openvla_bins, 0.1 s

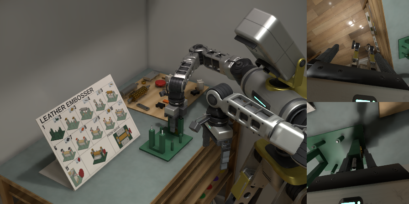R 96 108 1753, 0 86 51, 57 -42 70, 37. L 189 161 1252, 0 86 51, -32 -48 81, 110. Base. Camera 1045, -1 -86 -51

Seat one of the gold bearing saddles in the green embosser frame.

128 128 128 128 128 128 91 128 128 128 128 128 128 255 128 128 128
